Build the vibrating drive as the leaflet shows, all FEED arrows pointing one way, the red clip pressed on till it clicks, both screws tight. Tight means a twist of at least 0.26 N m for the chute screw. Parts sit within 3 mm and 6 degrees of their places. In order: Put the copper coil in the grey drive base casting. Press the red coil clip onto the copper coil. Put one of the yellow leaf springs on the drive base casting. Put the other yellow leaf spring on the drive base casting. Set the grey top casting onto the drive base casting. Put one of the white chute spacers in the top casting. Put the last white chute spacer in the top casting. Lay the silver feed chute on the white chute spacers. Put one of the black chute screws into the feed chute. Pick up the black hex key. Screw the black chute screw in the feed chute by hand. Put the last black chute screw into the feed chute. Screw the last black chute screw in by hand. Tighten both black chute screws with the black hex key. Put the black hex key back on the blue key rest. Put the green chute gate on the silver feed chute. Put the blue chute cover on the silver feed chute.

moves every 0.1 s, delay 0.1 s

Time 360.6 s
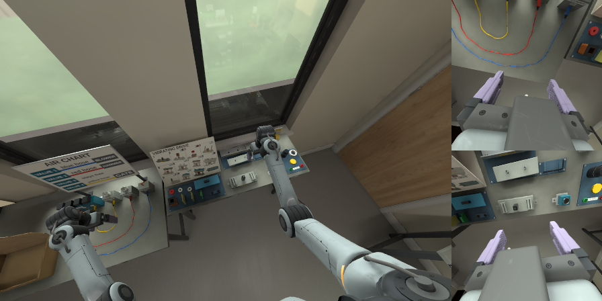C560 R545697355500600500595500533094e560648266 L351709269500600500595500533094e420649210 E481559

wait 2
L498498500499501501500
L496496500499502502500
L494493501498503503500
L492490501497504504500
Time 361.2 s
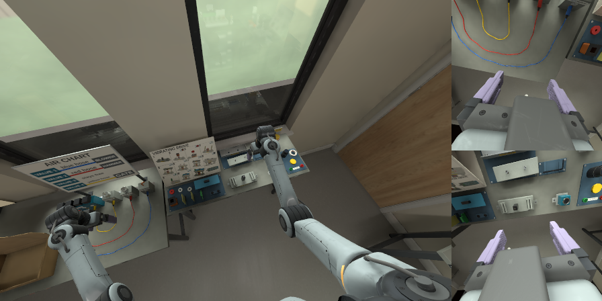C560 R545697355500600500595500533094e560648266 L350708269497600498595503530094e419649210 E481559

L489487501496506505500
L488486501495507506500
L487484501495508507500
L487481500494509507500
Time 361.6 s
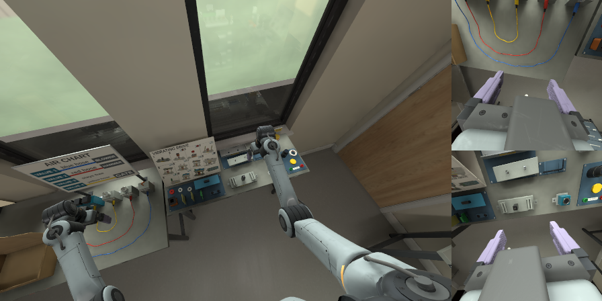C560 R545697355500600500595500533094e560648266 L345701269487599492597514519094e413647208 E481559

L486480500492509508500
L486480500491510509500
L487480499490511509500
L489480497489512510500
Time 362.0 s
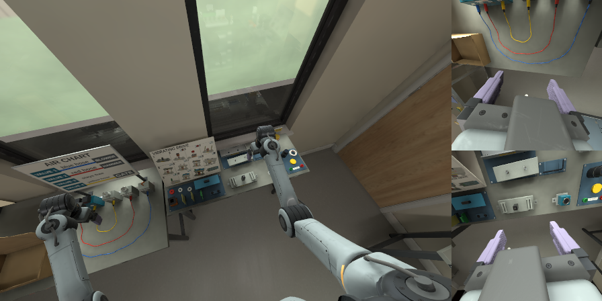C560 R545697355500600500595500533094e560648266 L339693269472594482596528501094e406643205 E481559

L490480496488513510500
L491483493486513510500
L491485491485513509500e478486486
L493487487484513509500e477484485
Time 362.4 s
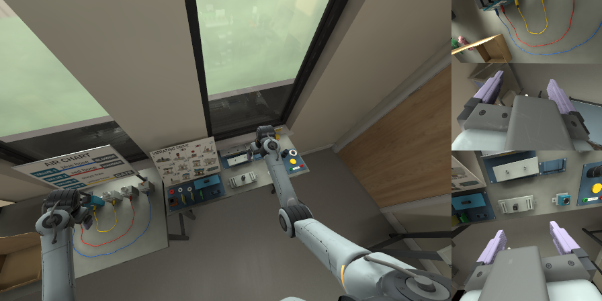C560 R545697355500600500595500533094e560648266 L335685267455584471589540477094e398639201 E481559

L495488484482515510500
L496489492484516511500
L498490508487519511500
L501492519490521511500
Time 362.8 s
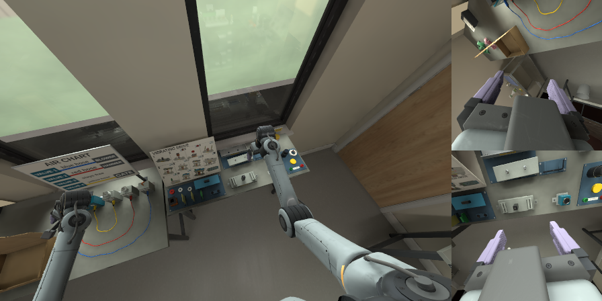C560 R545697355500600500595500533094e560648266 L333680265434567467572544446094e388631195 E481559

L506493534494525511500
L516494554499531510500
L528498565502534507500
L536505560501534503500
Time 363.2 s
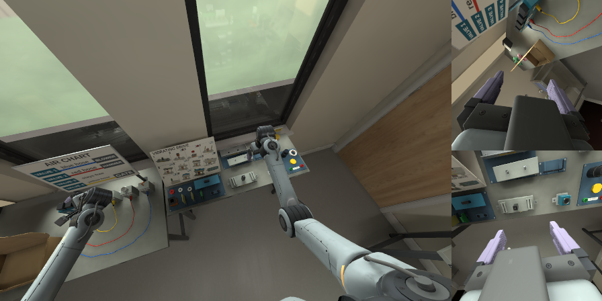C560 R545697355500600500595500533094e560648266 L340678286416555499534550420094e383623199 E481559

L538513548500534500500e489481509
L535520532498532497500e486477504
L522523514497528494500e483473497
L508524497496524490500e482470490
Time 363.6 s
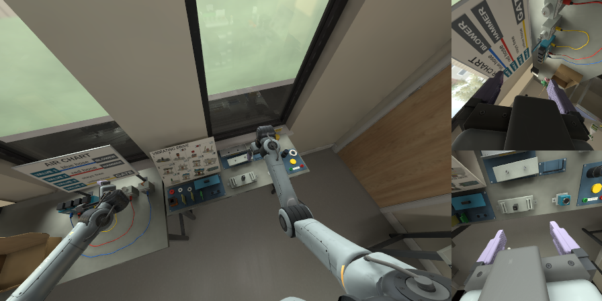C560 R545697355500600500595500533094e560648266 L354685300426557536494548412094e377613202 E481559

L497523479494518487500e482468484
L495525465492513485500e484468481
L496526454490508483500e487471480
L498525445488504482500e489472479
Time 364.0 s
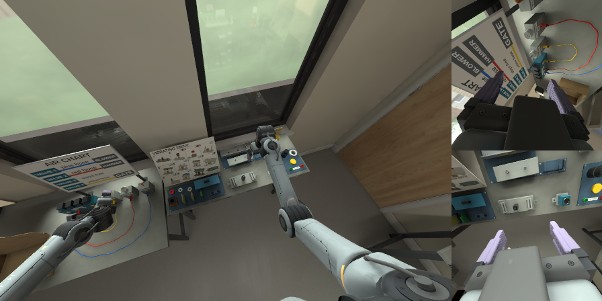C560 R545697355500600500595500533094e560648266 L352696286449575541485539409094e370600194 E481559

L499522439488501481500e492476479
L502519437488498481500e494479479
L505516436488495482500e496482480
L507512438488493483500e497484481
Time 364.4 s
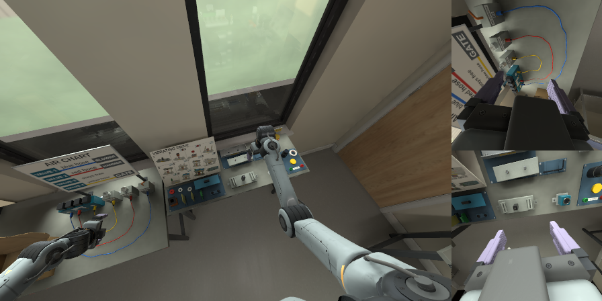C560 R545697355500600500595500533094e560648266 L353705258471592525496525403094e367590184 E481559

L509508442489493485500e498486483
L510505449490493486500e499488485
L510503455491492488500
L510502462493493490500
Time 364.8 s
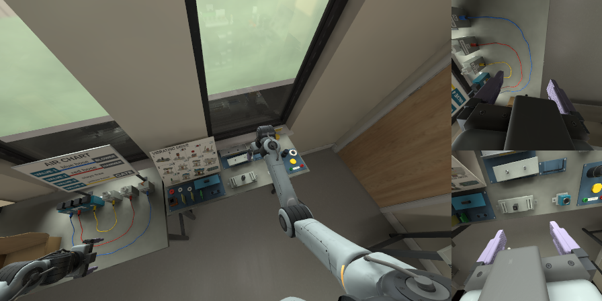C560 R545697355500600500595500533094e560648266 L357707235489599508511509401094e366585177 E481559

L510501469494494491500
L508500477495495493500
L505499486497497496500
L502500493498499498500
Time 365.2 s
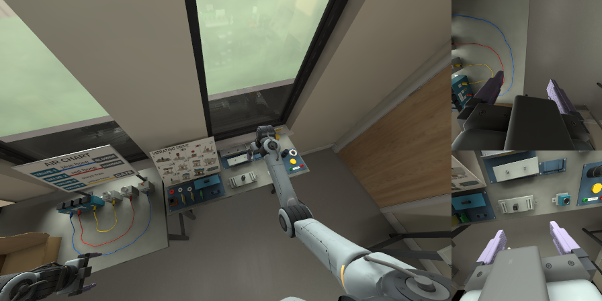C560 R545697355500600500595500533094e560648266 L360708224499600501519501402094e367583173 E481559

L500500498
hold
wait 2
R499499501
R497497503501499499500
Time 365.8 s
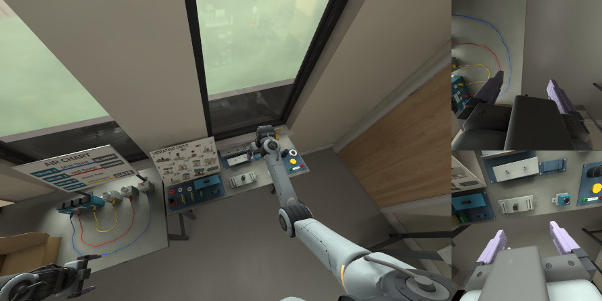C560 R545697355500600500595500533094e560648266 L360708223500600500519500402094e367584173 E481559

R494494505503498498500
R491491508505496497500
R487488511507495496500
R482485513508494496500
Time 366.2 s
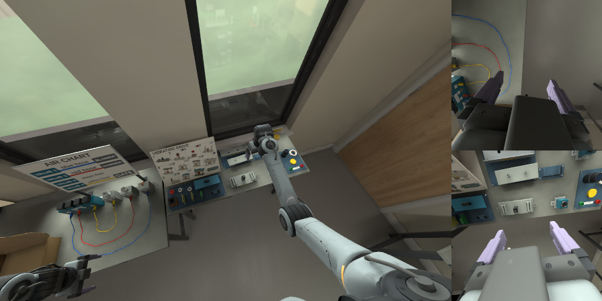C560 R541694358504600506593494537094e561647267 L360708223500600500519500402094e367584173 E481559

R477483513509493495500
R473481512511491494500
R469480511512489495500
R463480507513488495500
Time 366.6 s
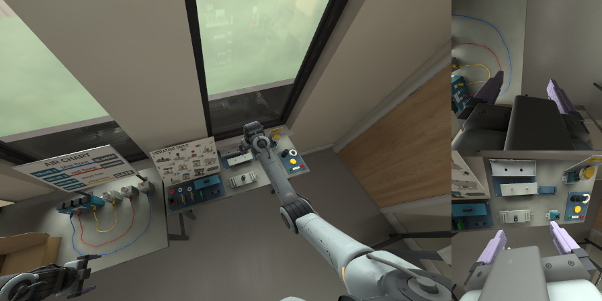C560 R531686364510597522587480546094e562646270 L360708223500600500519500402094e367584173 E481559

R459481503513487495500
R456485497513485495500e507493511
R454490490512484496500e508492512
R451495481511481496500e509492511
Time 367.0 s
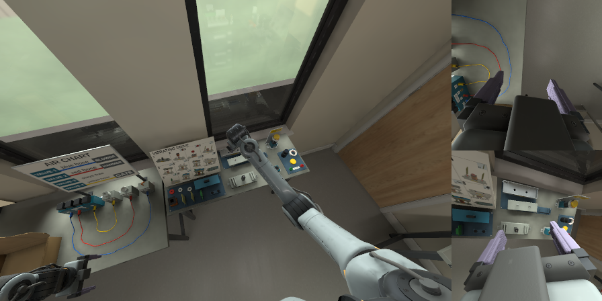C560 R513678364512590542574464557094e565643275 L360708223500600500519500402094e367583173 E481559

R453502473509481496500e509493509
R459510466507481496500e509494508
R464516458505480497500e510494508
R467521451503479497500e509493509
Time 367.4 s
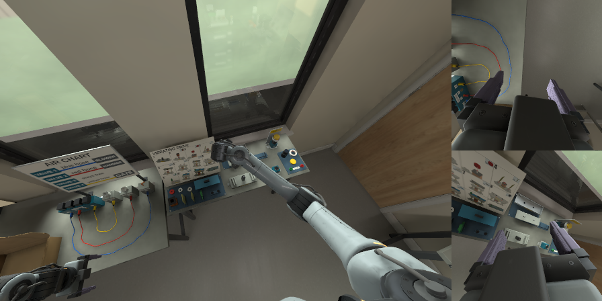C560 R493681351503583556552451570094e570640279 L360708223500600500519500402094e367584173 E481559

R472524446500480498500e507491510
R476526441497480499500e505491510
R482526437495481500500e503490511
R486524434493482500500e500489512
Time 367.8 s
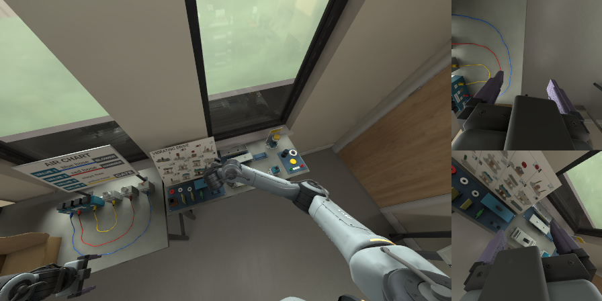C560 R481691327488583555528450582094e572635284 L360708223500600500519500402094e367584173 E481559

R487519432491482501500e496487514
R488514431488483502500e491484516
R493510432486485501500e488482516
R501508434486487499500e486480516
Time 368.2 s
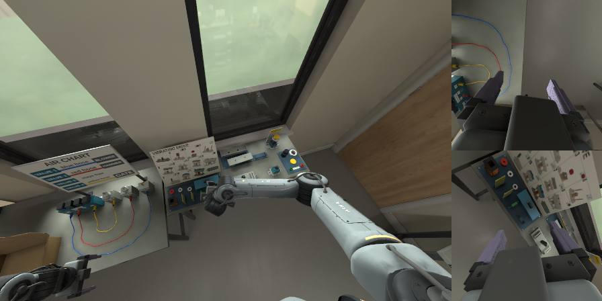C560 R476699297474589538506462592094e569628291 L360707223500600500519500402094e367583173 E481559

R512508439486489497500e487480515
R524509446487491494500e489480515
R532509455488493491500e489481513
R536508463490494489500e490482511
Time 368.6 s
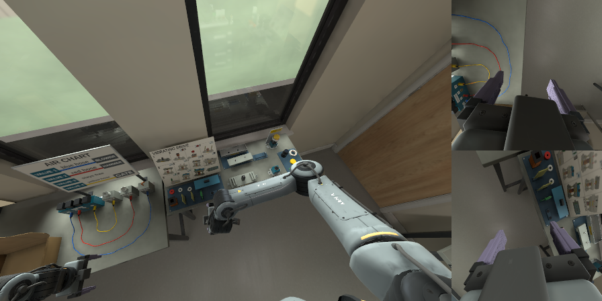C560 R483703271475596516489481598094e564620297 L360708223500600500519500402094e367584173 E481559

R538507471492496489500e491483510
R537506478493497489500e493485508
R534504484494498490500e494487507
R528502489496499491500e494490505
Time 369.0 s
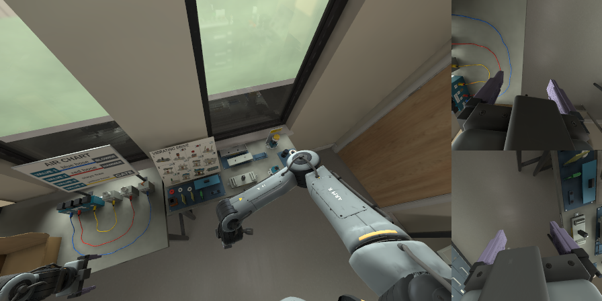C560 R500706259491599504482495598094e562613301 L360708223500600500519500402094e367584173 E481559

R523501493498500493500e495492504
R515500496499500495500e497494503
R508500498e498497501
hold
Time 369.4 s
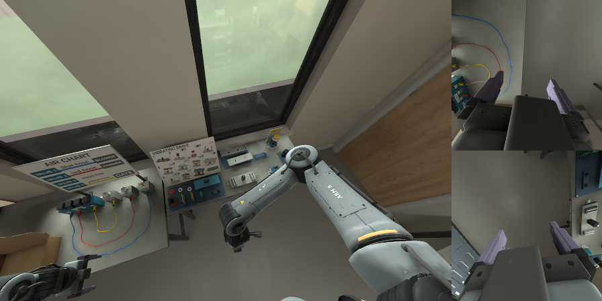C560 R509707257500600501481499598094e560611302 L360708223500600500519500402094e367584173 E481559

hold
hold
B502498500
B507493501
L501500501 B514487503
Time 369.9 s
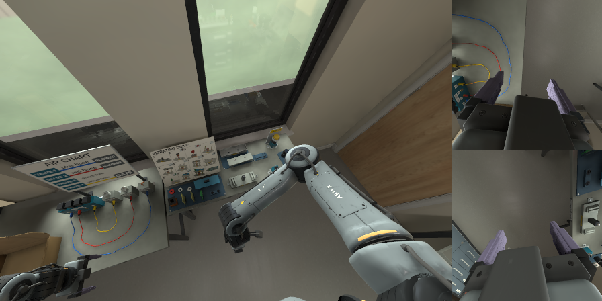C560 R509707256500600500481500598094e561611303 L360708223500600500519500402094e367584174 E481559

B520481504
B526475505
R501500500499500500500 B531469506
B536465507
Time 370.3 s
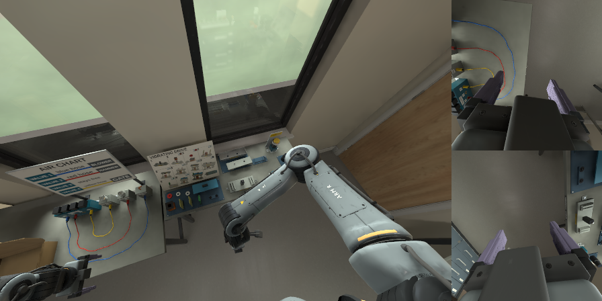C560 R509707256500600500481500598094e561611304 L360708223500600500519500402094e368584175 E481559

B541461508
B544458508
B546455508
B548454509
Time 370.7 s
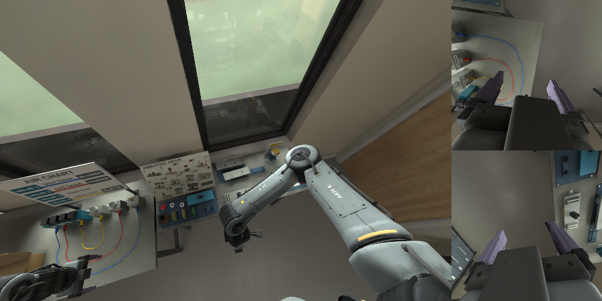C560 R509707256500600500481500598094e562611305 L360708223500600500519500402094e368584176 E481559

B549453510
B549453510
B548454509
B547455508
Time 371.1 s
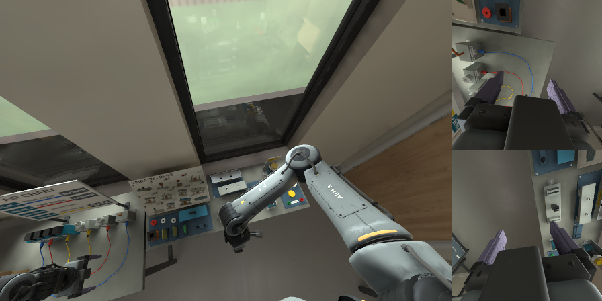C560 R509707256500600500481500598094e562611305 L361708223500600500519500402094e368584176 E481559

B545457508
B541461508
B537465507
R499500499 B532469506
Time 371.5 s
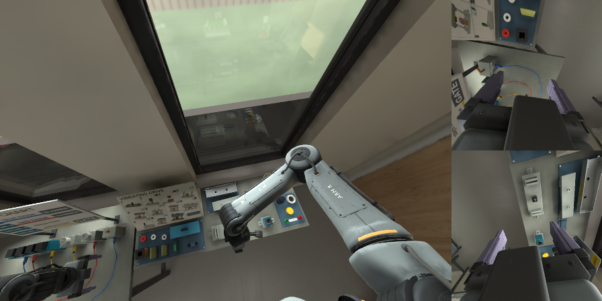C559 R509707256500600500481500598094e562611304 L361708223500600500519500402094e368584175 E481559

B527474505
B521479504
B515485503
B509491502
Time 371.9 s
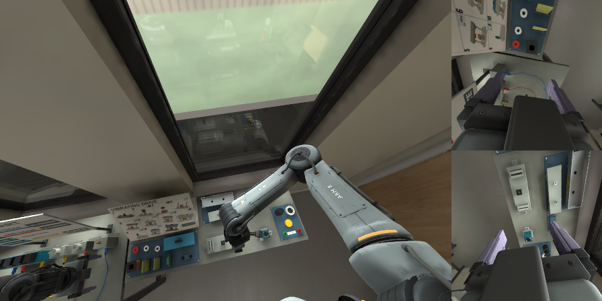C559 R509707257500600500481500598094e561611303 L361708224500600500519500402094e367584174 E481559

hold
hold
hold
hold
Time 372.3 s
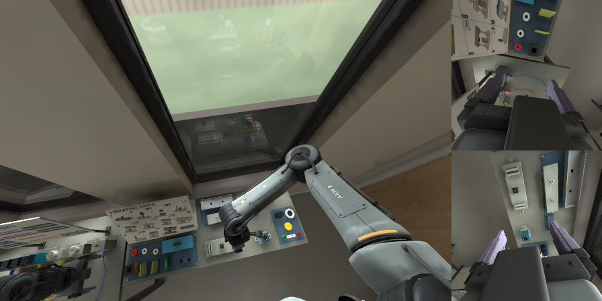C560 R509707256500600500481500598094e561611302 L360708223500600500519500402094e367584173 E481559

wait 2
E504502
E524508
E554519
E581528
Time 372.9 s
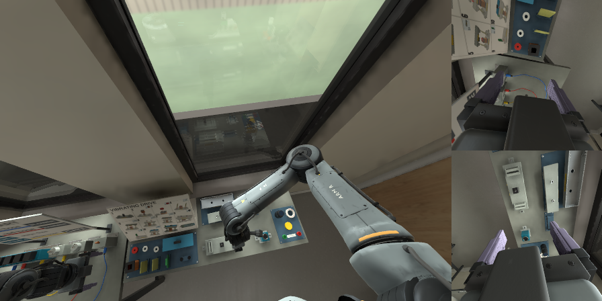C561 R510706256500600500486500599094e564610299 L360708231500600500514500401094e364583181 E484560

E592533
E581529
E553519
hold
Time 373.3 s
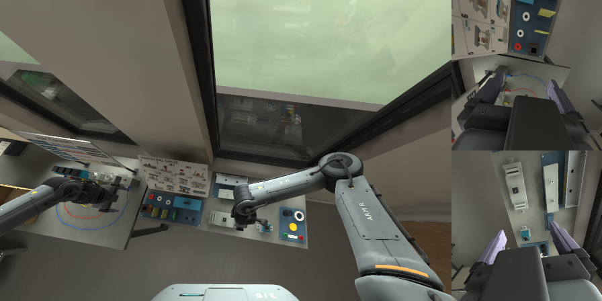C568 R517704252500600500523500597094e583608273 L368706282500600500477500403094e353581234 E505568

hold
hold
hold
hold
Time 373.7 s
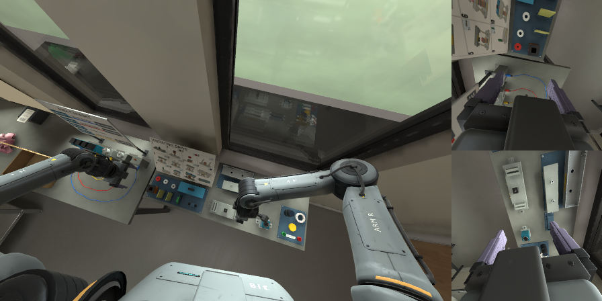C569 R518704251500600500528500596094e585608268 L371705290500600500472500404094e354581243 E508569

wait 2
R500504500e500504500 L500504500e500504500
R500511500e500511500 L500511500e500511500
R500519499e500518500 L500519499e500518500
R500524500e500522499 L500524500e501522502
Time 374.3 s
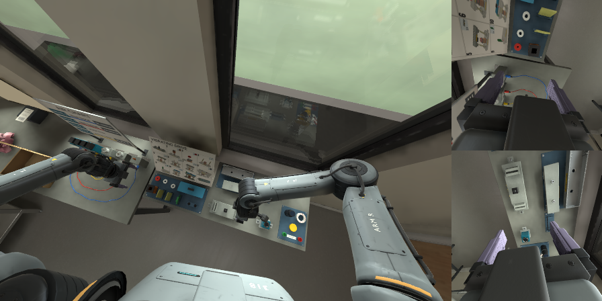C569 R518705251500600500528500596094e585608268 L371706290500600500472500404094e354581243 E508569

R500525500e500523498 L500525500e501522503
R500522500e500521499 L500522500e500520501
R500519500e500520500 L500519500e500520499
R500519500e500520500 L500519500e500520499
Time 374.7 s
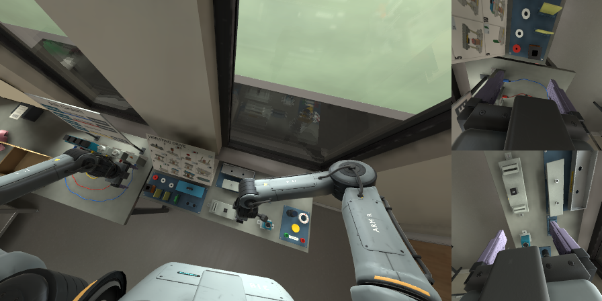C569 R518706251500600500528500596094e585609267 L371707290500600500472500404094e354582244 E508569

R500520500e500520500 L500520500e500520500
R500519500e500519500 L500519500e500519500
R500518501e500519500 L500518500e500519500
R500516501e500518501 L499516500e499518498
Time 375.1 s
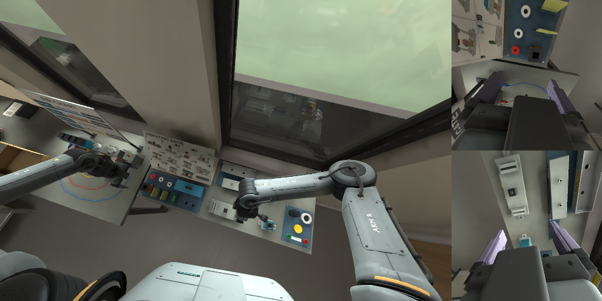C569 R518706251500600500528500596094e585609267 L371707290500600500472500404094e354582244 E508569

R500511500e500514502 L500511500e498515496
L500504500
R500501500
hold
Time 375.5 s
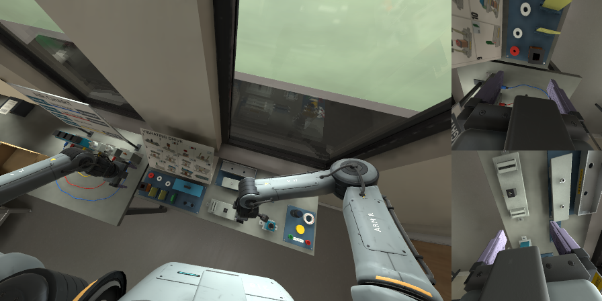C569 R518704251500600500528500596094e585608268 L371705290500600500472500404094e353581242 E508569

hold
hold
R500498508500499500484 L502507496500499500472
R500497515500495500500 L504516492
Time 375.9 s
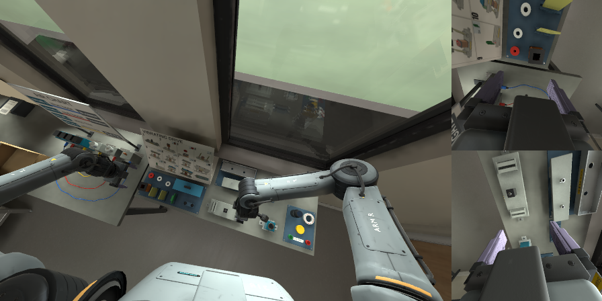C569 R518704253500600500528500596094e585608268 L371706290500600500472500404094e354582243 E508569

R501500515500479500500 L505526490500498500500
R500504512500462500500 L505534488500497500500
R500506510500455500500e493488509 L506538487501496500500
R500507511500454500500e492487509 L506537488501496500500
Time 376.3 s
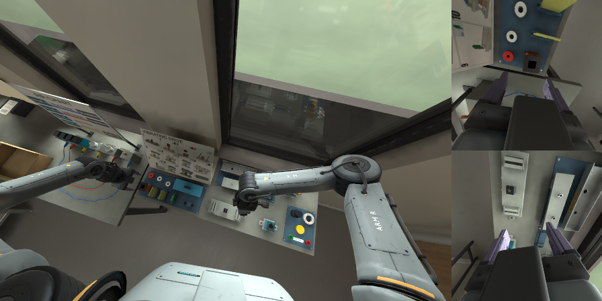C569 R518705258500600500479500598078e583603271 L374720284500600500477500403066e356588247 E508569

R500509512500453500500e490489508 L504530491
R500510513500453500500e490488508 L502521495
R500511514500452501500e489488508 L501511497
R500512515500452501500
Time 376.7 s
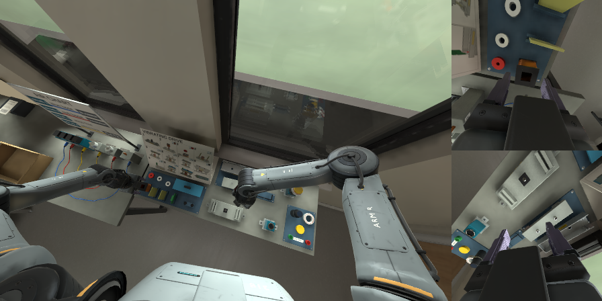C569 R518709264500600499420500559078e579598275 L375730282500600500478500402066e359594250 E508569

R500513516500453500500e494500502
R500513516500453500500e495504500
R500513515500453501500e496505499
R500513514501453501500e498507498
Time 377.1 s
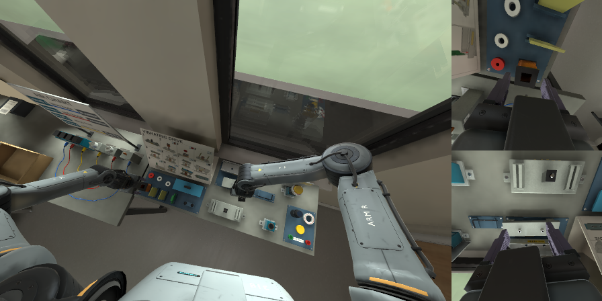C569 R518715271500600499400500491078e576599275 L375730282500600500478500402066e359594250 E508569

R500513513501453500500e499510497
R501512512500453500500e497510497
R500511512500452500500e497506498
R500512512500453501500e497507498
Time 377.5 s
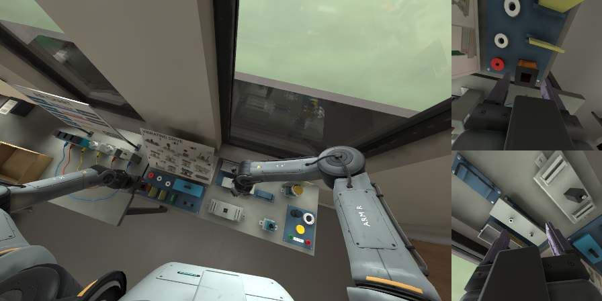C569 R518721277500600500431500427078e574602274 L375730282500600500478500402066e359594250 E508569

R500515513500459501500e494506499
R500518514500467500500e494511496
R500521512501481500500e493515494
R500522509e492514495
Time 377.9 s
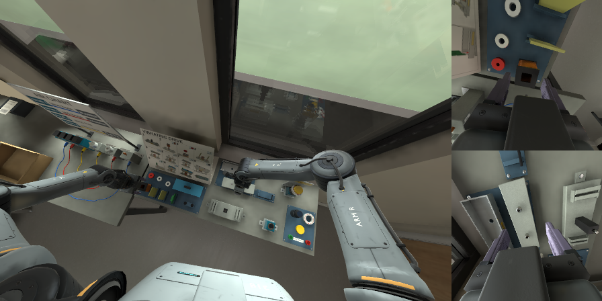C569 R518729282500600500473500404078e571607273 L375730282500600500478500402066e359594250 E508569

R501513505500499500500
R500504502
hold
hold
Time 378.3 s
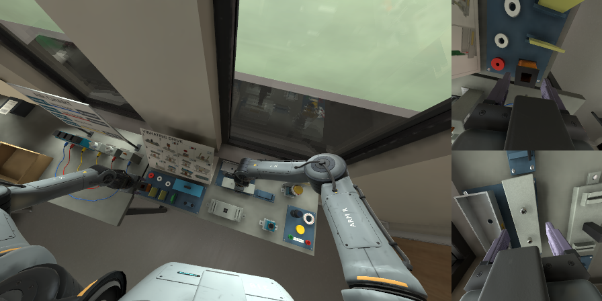C569 R519732284500600500474500403078e570609272 L375730282500600500478500402066e359594250 E508569

hold
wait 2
R499510500e499511494 L500508501500499500500
R499520500e497521489 L500516501
R500524498 L500518499
